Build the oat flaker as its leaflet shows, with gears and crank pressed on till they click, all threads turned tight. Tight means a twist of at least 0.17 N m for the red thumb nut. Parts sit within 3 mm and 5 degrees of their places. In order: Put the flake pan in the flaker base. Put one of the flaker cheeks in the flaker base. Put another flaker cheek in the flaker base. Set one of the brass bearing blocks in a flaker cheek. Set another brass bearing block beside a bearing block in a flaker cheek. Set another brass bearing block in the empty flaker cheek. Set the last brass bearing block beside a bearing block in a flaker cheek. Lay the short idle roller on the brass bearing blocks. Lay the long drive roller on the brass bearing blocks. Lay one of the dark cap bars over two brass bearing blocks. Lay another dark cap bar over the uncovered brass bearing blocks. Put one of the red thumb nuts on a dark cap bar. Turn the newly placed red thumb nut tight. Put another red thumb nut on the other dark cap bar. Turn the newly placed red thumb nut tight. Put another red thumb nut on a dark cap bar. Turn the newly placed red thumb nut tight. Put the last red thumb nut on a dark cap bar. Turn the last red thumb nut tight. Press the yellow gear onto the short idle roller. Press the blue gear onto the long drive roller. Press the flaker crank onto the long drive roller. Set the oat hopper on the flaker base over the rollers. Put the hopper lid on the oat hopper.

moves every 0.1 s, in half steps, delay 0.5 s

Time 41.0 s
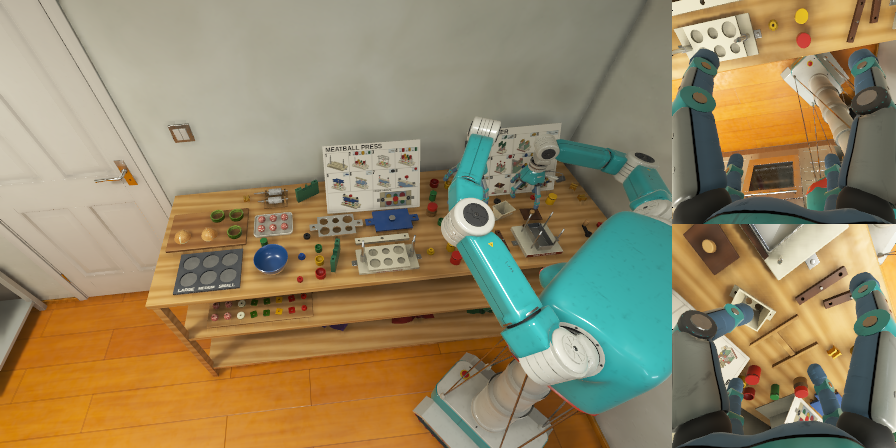C550 R664748493500600500405500470072t500457623i573500623m500543623r427500623e734705477 L588699448500600499574500567126t500573623i573500623m500427623r427500623e567660381

B499522581
B499525578
B498528575
B498530573
B497533573
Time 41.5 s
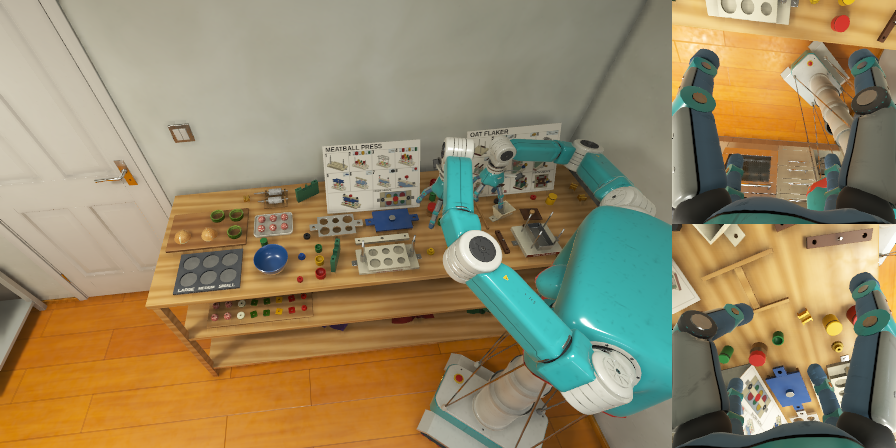C550 R627748491500600500417500445072t500457623i573500623m500543623r427500623e698706495 L566699427500600499553500585126t500573623i573500623m500427623r427500623e564660357

L499498498 B497536570
B497539569
B497542565
R499498498 B497544554
B497547548
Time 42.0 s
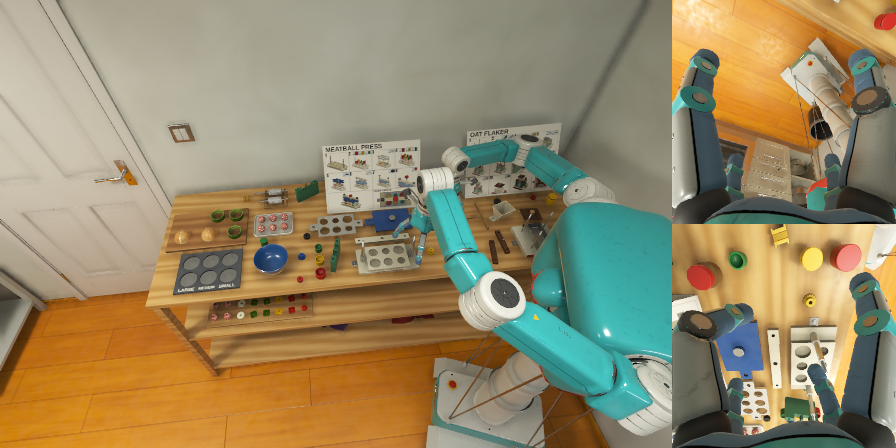C550 R586748478500600500438500421072t500457623i573500623m500543623r427500623e653706504 L549699398500600500524500597126t500573623i573500623m500427623r427500623e568660331

B497550540
B496552530
R503498501 B495554528
B495554539
B497554547
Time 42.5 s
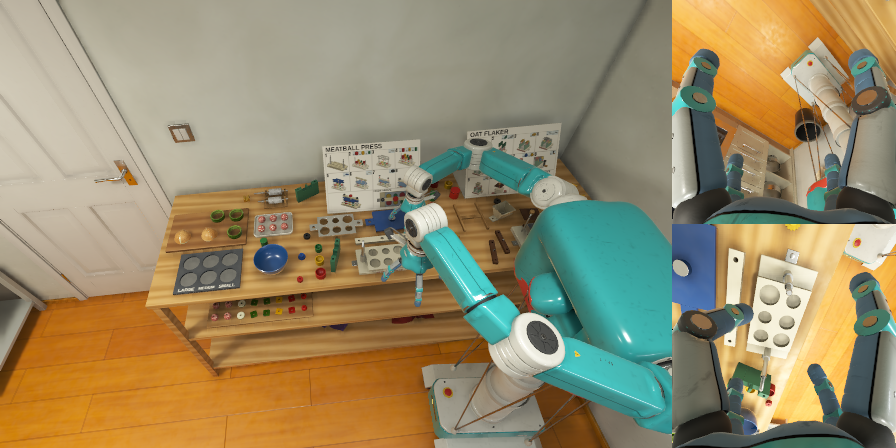C550 R553748456500600500463500407072t500457623i573500623m500543623r427500623e610706500 L540699369500600500495500600126t500573623i573500623m500427623r427500623e578660310

B499555538
B501555518
L502498510
R510494510 B509556505
L508494500 B521556505
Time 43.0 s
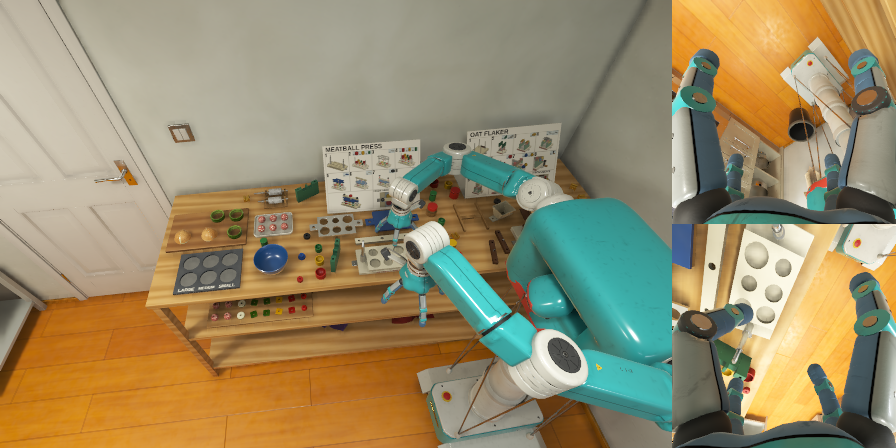C550 R543748445500600500474500403072t500457623i573500623m500543623r427500623e593705495 L540699357500600499484501599126t500573623i573500623m500427623r427500623e584660302

B537554486
R486506498 B549552476
R493504509500502498500 L492500511 B557551476
B563550476
R507494495 B566549476
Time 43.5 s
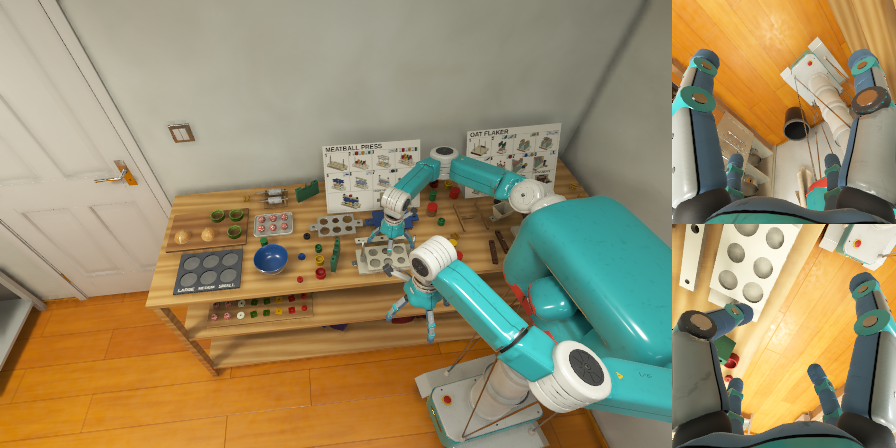C550 R535748434500600499483499401072t500457623i573500623m500543623r427500623e580705488 L541698347500600499474501597126t500573623i573500623m500427623r427500623e590660296

L497500496 B565548476
B561547476
B553546476
B543545476
B531545476
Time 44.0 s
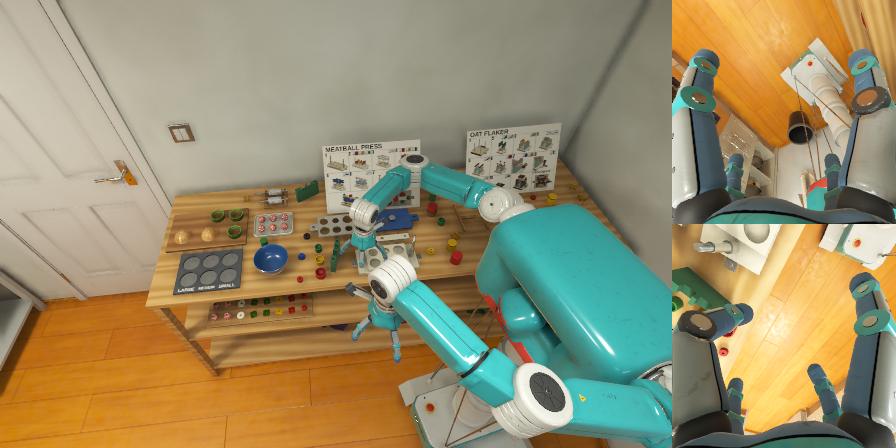C550 R510748424501600500484500401072t500457623i573500623m500543623r427500623e554705480 L517699336500600500472500596126t500573623i573500623m500427623r427500623e567660287

R505496503 B517545475
B509545468
B505544468
B504542469
B504541459
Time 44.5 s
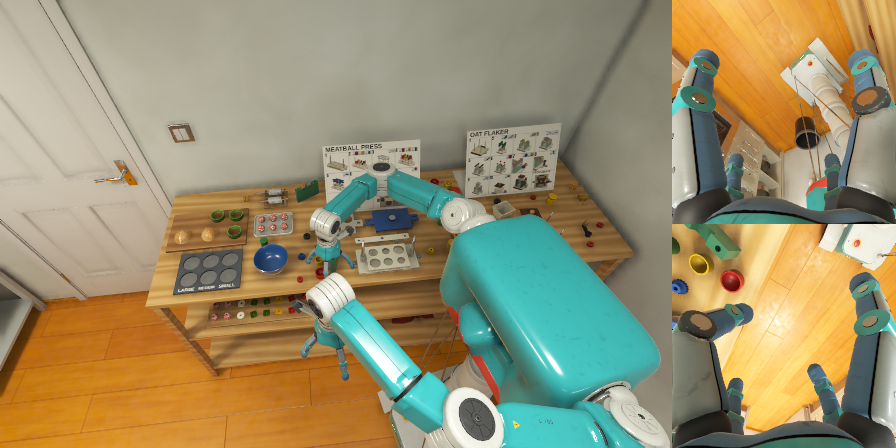C550 R483748416501600500485500401072t500457623i573500623m500543623r427500623e529705472 L490699328501600500472500596126t500573623i573500623m500427623r427500623e541660280

L496500499 B505540445
R501498504 L501498504 B504539433
R506496504 B503537432
B502533443
B502531446
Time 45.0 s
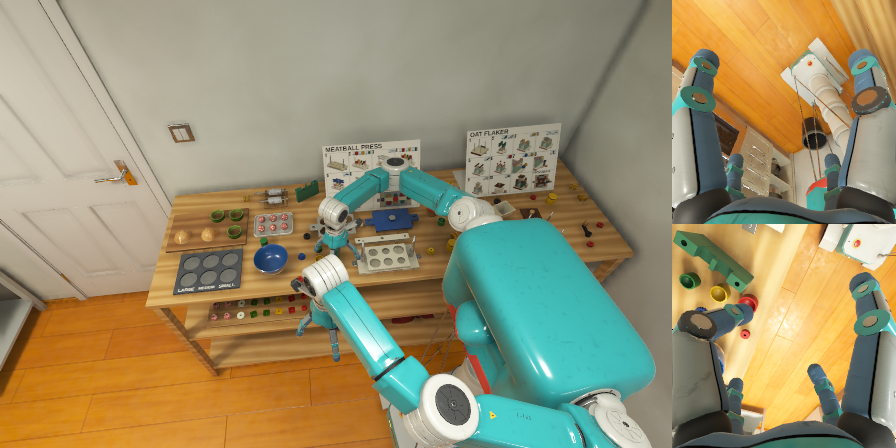C550 R491748428500600500473500404072t500457623i573500623m500543623r427500623e541705478 L488699340500600500483500599126t500573623i573500623m500427623r427500623e532660286

R495500498 L495502498 B501531444
B500530452
L507496503 B498527477
R499496496
L498498494
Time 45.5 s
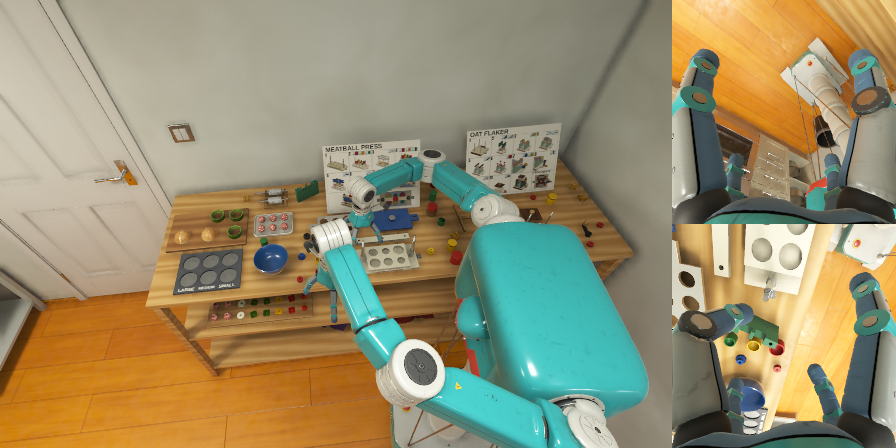C550 R513748449500600500453500412072t500457623i573500623m500543623r427500623e573705487 L490699363500600499505501600126t500573623i573500623m500427623r427500623e522660301

R502498499
hold
hold
hold
hold
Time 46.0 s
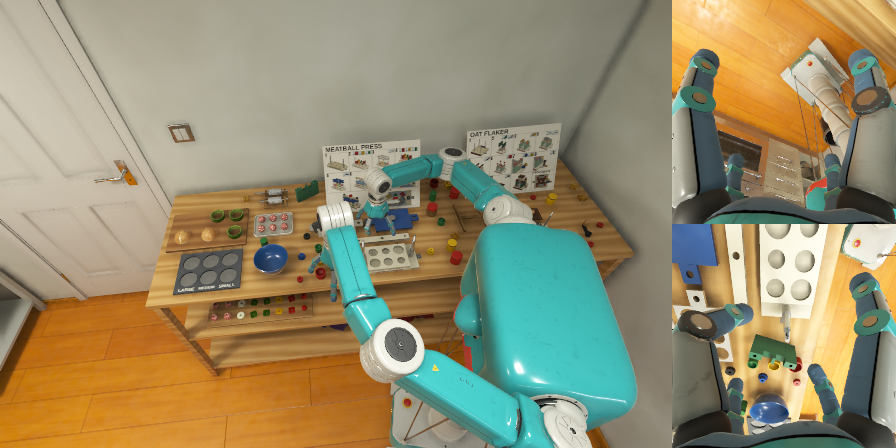C550 R524748457501600500443500418072t500457623i573500623m500543623r427500623e589705488 L492699375500600500517500599126t500573623i573500623m500427623r427500623e517660310

hold
hold
R502496499
Rt500508500i498500500m500485500r502500500 B500500500
Rt500521500m500486501
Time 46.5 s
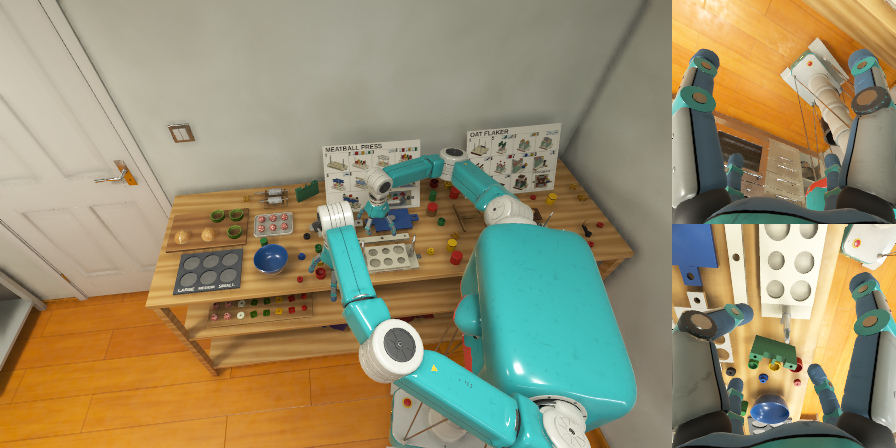C550 R525748458501600500443500418072t500457623i573500623m500543623r427500623e590705488 L492699375500600500517500599126t500573623i573500623m500427623r427500623e517660310

Rm500486501
R500498497t500514500m500487500 L504498495
R504494495 L509494491
hold
R501498502 L498498501
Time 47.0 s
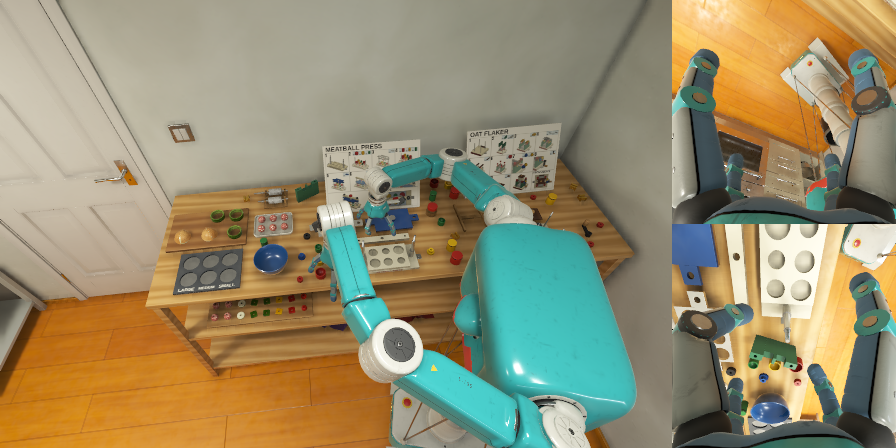C550 R525748458500600500442500419070t500458623i573500623m500541623r427500623e590705488 L492699376500600500518500598126t500573623i573500623m500427623r427500623e516660311

L500498503
L504496502
R508496501 L507496503
hold
hold
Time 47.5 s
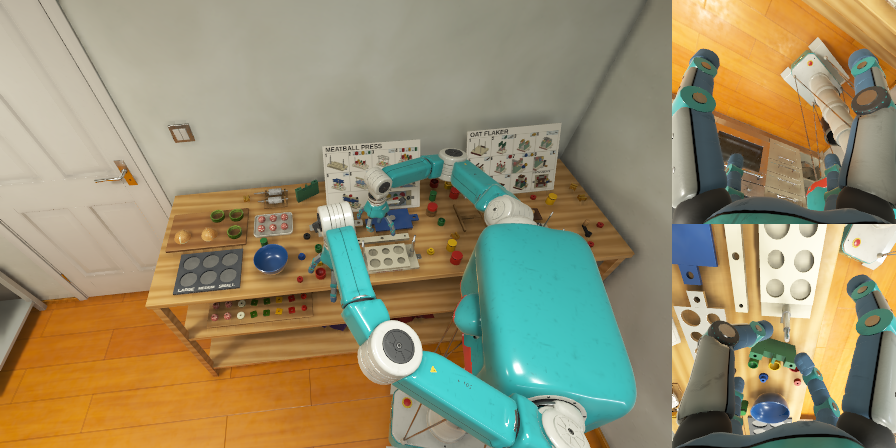C550 R525748457501600500442500418032t500478623i571500623m500523623r429500623e589706488 L492699375500600500518500598126t500573623i573500623m500427623r427500623e516660309

hold
R496492498500504500500
R489486498500508500500
R469484497500520500500e471490493
R447486498500532500500e452484487
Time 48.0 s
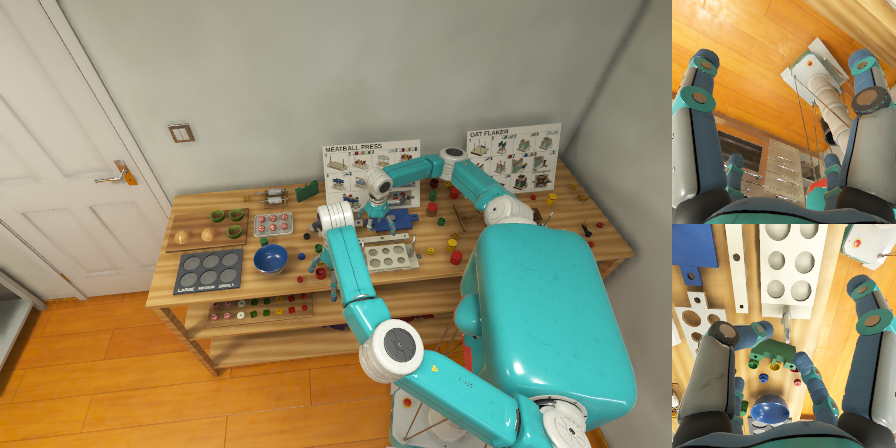C550 R525748458501600500443500418030t500478623i571500623m500522623r429500623e590705488 L492699376500600500517500599126t500573623i573500623m500427623r427500623e517660310

R427492497501544502500e437500476
R416500498501554502500
R416514498501558502500
R423530498501560502500
R437552498501560502500
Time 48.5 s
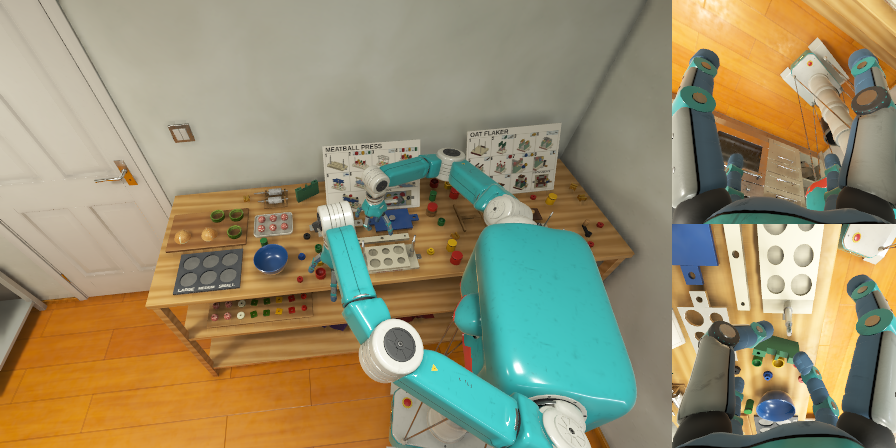C550 R521746458501600500436500423030t500478623i571500623m500522623r429500623e586704487 L492699376500600500517500599126t500573623i573500623m500427623r427500623e517660310

R447568498501560502500
R454576498501556502500
R460576499501550502500
R472568498501538502500
R482554498501526502500
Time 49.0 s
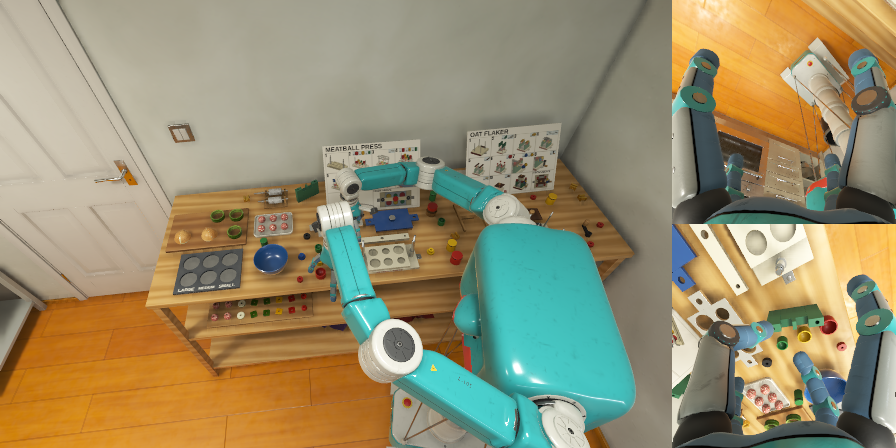C550 R499749458501600500407500463030t500478623i571500623m500522623r429500623e568707478 L492699376500600500517500599126t500573623i573500623m500427623r427500623e517660310

R493536500501514502500
R498520501501506502500
R502508499
hold
hold
